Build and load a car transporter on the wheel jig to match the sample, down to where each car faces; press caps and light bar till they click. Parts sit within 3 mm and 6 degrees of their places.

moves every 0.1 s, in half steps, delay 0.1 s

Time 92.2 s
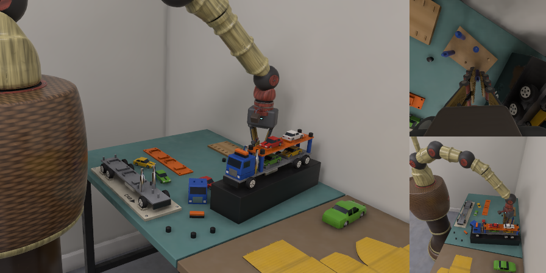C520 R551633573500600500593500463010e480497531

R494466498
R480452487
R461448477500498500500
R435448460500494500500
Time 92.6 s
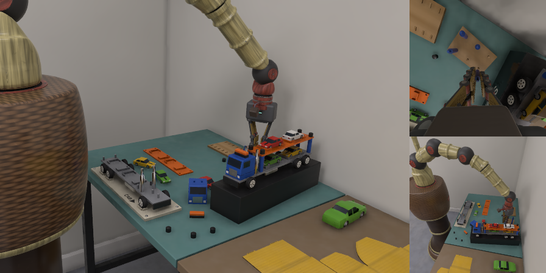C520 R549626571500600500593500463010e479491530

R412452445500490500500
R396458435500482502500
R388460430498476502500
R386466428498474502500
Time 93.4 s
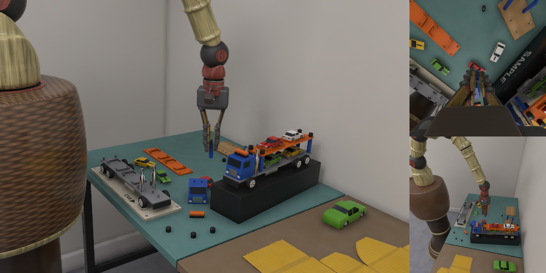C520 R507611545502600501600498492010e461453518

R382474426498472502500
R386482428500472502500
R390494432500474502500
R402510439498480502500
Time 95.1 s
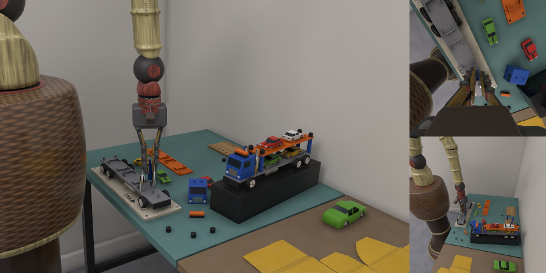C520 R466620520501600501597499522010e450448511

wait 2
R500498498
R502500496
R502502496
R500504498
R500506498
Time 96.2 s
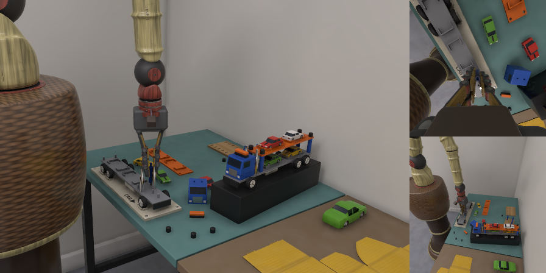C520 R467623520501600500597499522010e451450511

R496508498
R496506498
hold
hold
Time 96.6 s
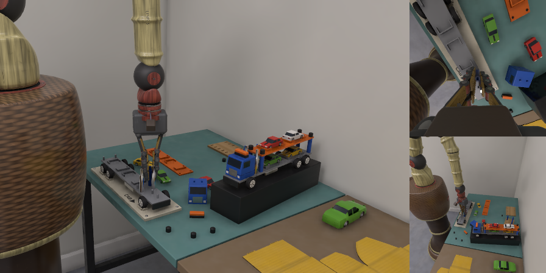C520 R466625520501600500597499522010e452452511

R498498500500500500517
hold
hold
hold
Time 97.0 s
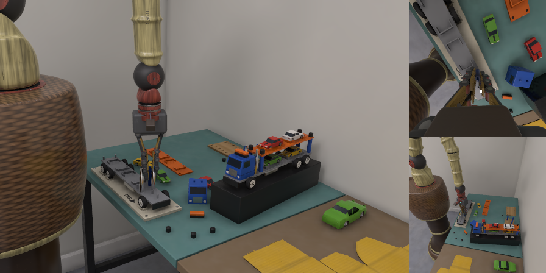C520 R466625520501600500597499522010e452452512

R498498498
hold
R498496498
R498484498
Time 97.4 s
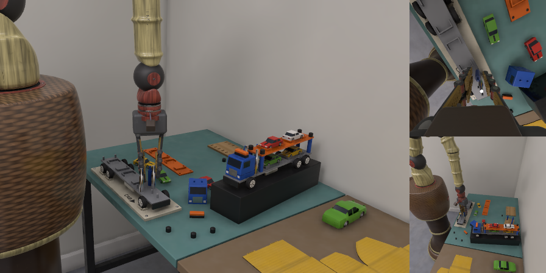C520 R466625520501600500597499522027e452452512

R498470498
R498458498
R502452502
R510446510
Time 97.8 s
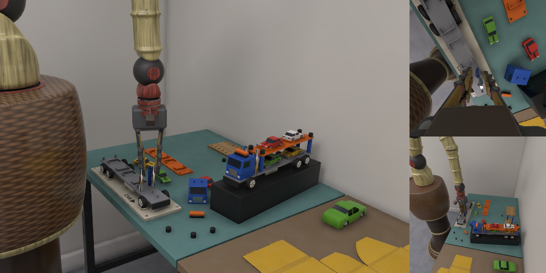C520 R466620520501600500597499522027e450448510

R521446521
R541454539500502502500
R558466558
R578480578500504502500
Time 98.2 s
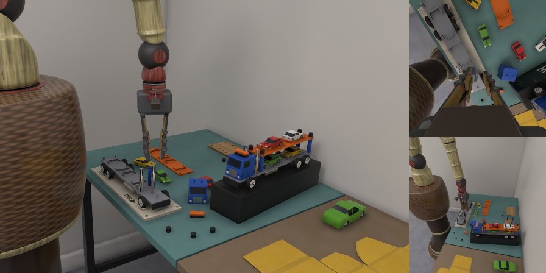C520 R471610524501600501598499522027e446440509

R587490589500506500500
R593498593500508500500
R593502593500510500500
R593506593502510500500
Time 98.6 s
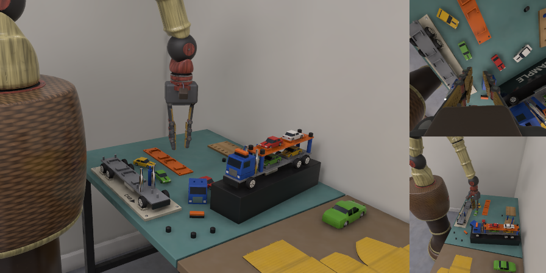C520 R488608542500600500598500518027e451444517

R593506593502508498500
R595508593502508498500
R595508593502510498500
R593510593502510500500
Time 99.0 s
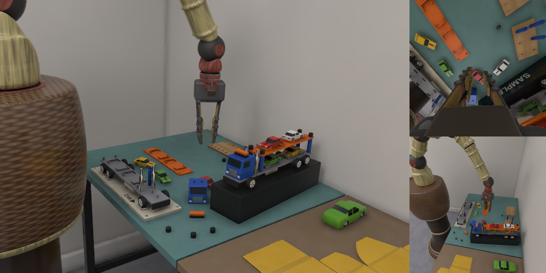C520 R509610561499600499599501512027e459455526

R591510593502508498500
R587512587502506498500
R580512579502506498500
R564516566
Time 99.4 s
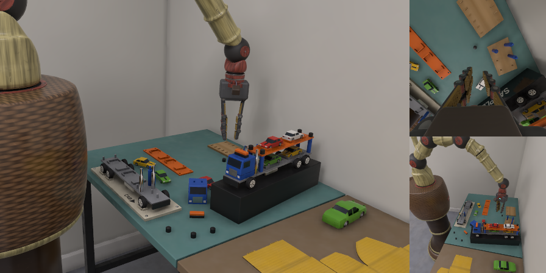C520 R526613578499600499600501506027e467471535

R550518552
R533518533
R519516519
R508508508
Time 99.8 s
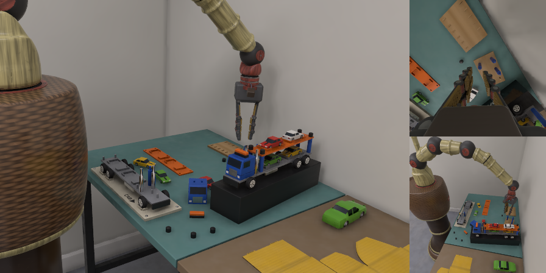C520 R539617591498600499600502504027e472486540

hold
R498496498
hold
hold
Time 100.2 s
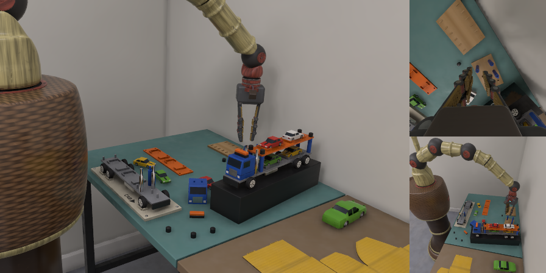C520 R541619593499600500600501504027e473488540

hold
hold
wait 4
R496510498
R496526498500502498500
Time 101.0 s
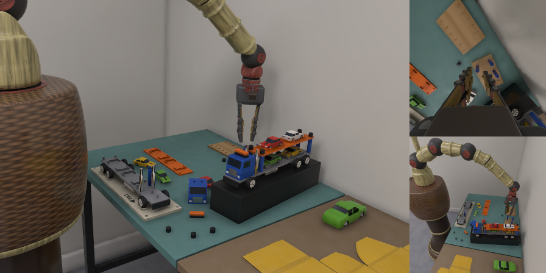C520 R541619593499600500600501504027e473488540

R496544498
R498550500
R496548498
R496536498
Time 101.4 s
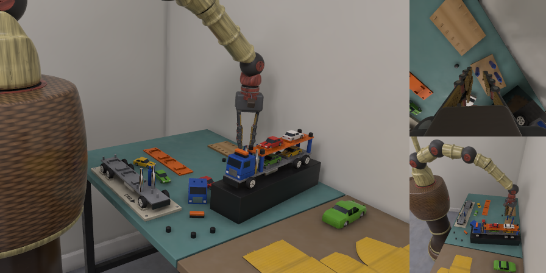C520 R541627593500600500600500503027e473495541

R498514498
hold
R498494498
hold
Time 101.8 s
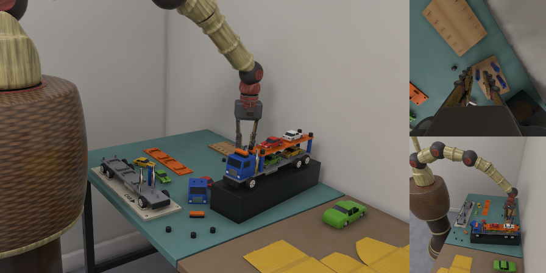C520 R541633593500600500600500503027e474499541

R498498500500500500473
hold
hold
R498494498
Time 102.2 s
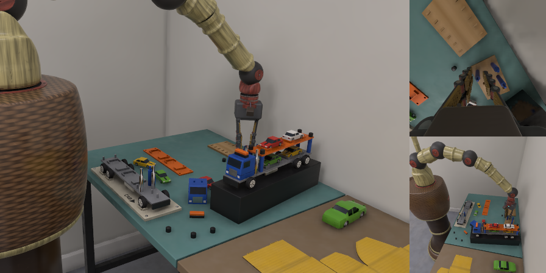C520 R541633593500600500600500503027e474499541

hold
hold
hold
hold
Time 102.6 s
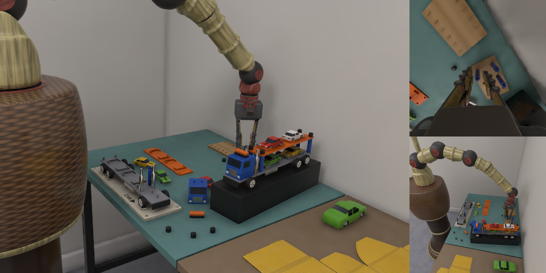C520 R541633593500600500600500503027e474499541

hold
hold
hold
hold
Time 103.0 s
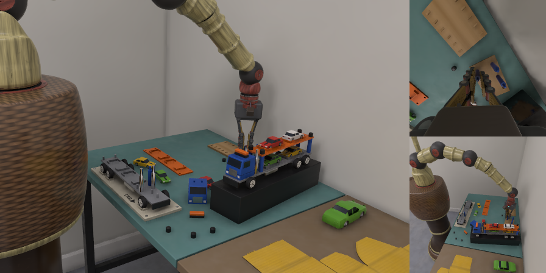C520 R541633593500600500600500503011e474499541

R496494498
R496482498
R496466498
R488448494
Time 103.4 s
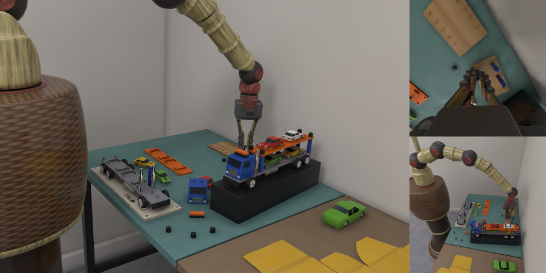C520 R541632593500600500600500503010e474498541

R476438485
R455436473500498500500
R433442458
R410452443500496502500
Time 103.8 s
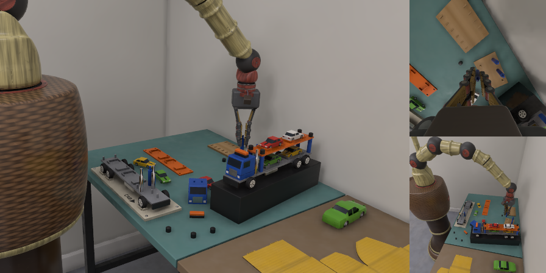C520 R538622591501600501600499503010e471484539

R394462435498494502500
R388472430498494502500
R388478428498492502500
R392480423498492504500
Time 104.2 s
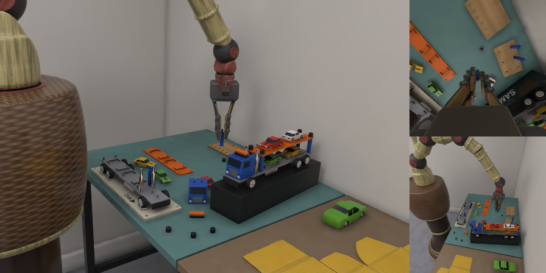C520 R516613578501600501600498507010e461463534

R395480417498492502500
R401480411500492502500
R403480407500492502500
R409480403498492502500
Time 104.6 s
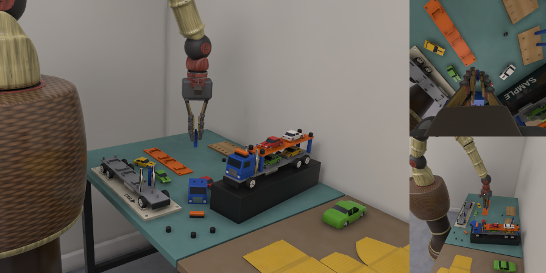C520 R497610563501600501599499512010e451449526

R415480399498492502500
R421482393498492502500
R425484392498492502500
R431492396498494502500
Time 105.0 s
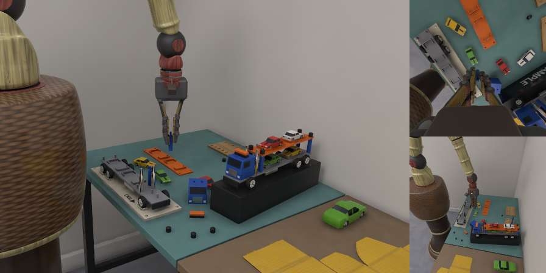C520 R479606543501600501598499517010e444439516

R437504404498496502500
R445522416498496502500
R456536433
R469550453
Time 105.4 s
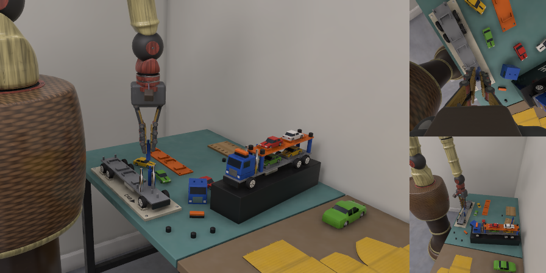C520 R464606523500600501598500521010e441436507

R479556469500498500500
R489548484
R494532492
R496514496500500498500
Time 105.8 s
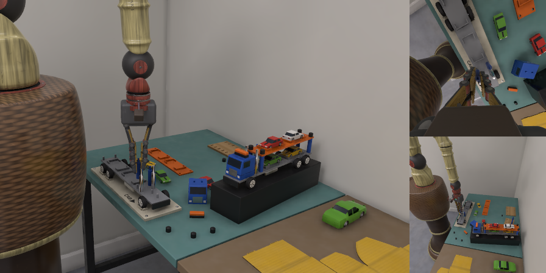C520 R459618514499600501597501523010e444445505

hold
hold
hold
R498498498
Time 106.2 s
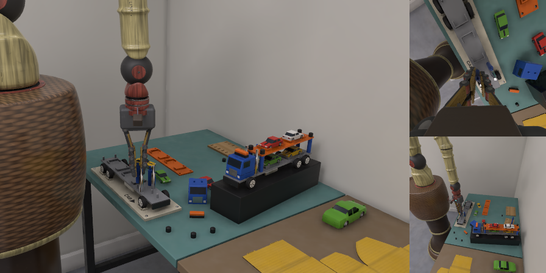C520 R459620514500600501597500523010e445447506

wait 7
R500498498
hold
hold
hold
R496498498
R494500500
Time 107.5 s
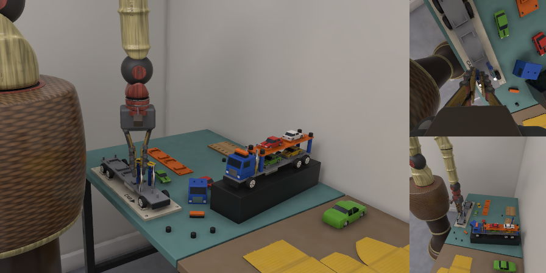C520 R459620513500600501597500523010e445447505

R494502500
R496506500
R498508498
R498508498
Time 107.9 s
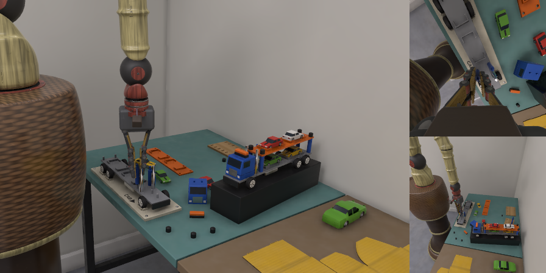C520 R458621514500600501597500523010e445448506

R500508498
R498510498
R498510500
R498508500
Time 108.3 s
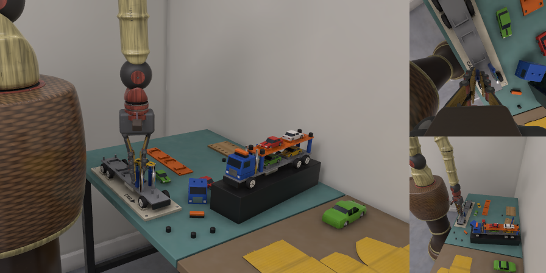C520 R458623513500600501597500523010e445451506

R498506498
hold
hold
hold
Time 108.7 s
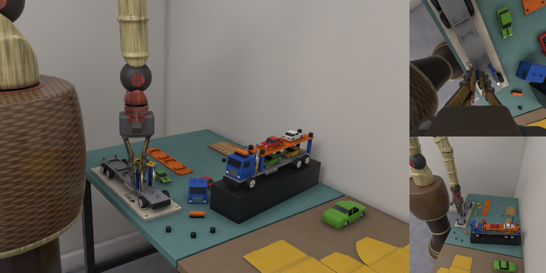C520 R458625514500600501597500523010e445452506

R498500500500500500510
R498498500
hold
R498496498
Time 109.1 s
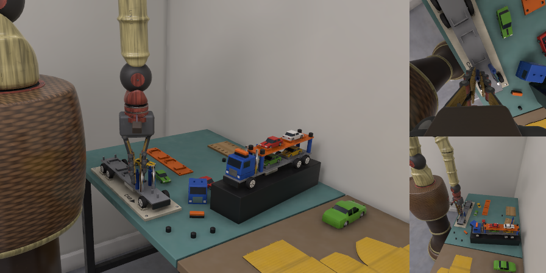C520 R458625514500600501597500523010e445452506

R498484498
R498470498
R498458498
R500452498
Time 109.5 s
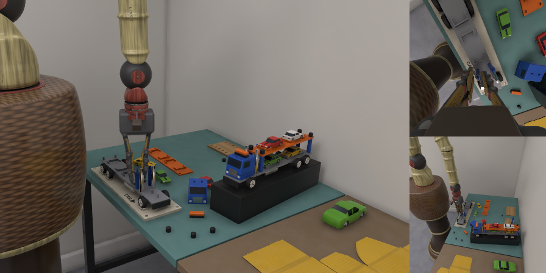C520 R458622514500600501597500523020e445449506

R508442500
R522436503500502500500
R550446508500506500500
R580462513500510502500
